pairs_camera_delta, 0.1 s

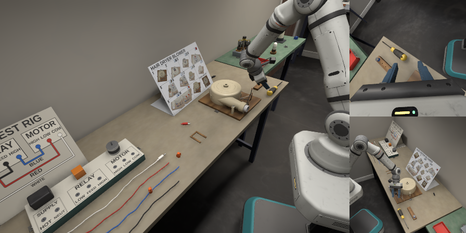R 500 -184 1059, 68 41 61, -1 84 -55, 52. Base. Camera 701, -8 -76 -64

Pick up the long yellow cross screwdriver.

position x=+18 y=-2 z=+15 rotation rx=-5.4 ry=-7.8 rz=-12.6 | base forward=+0 left=+0 turn_left=+0.0
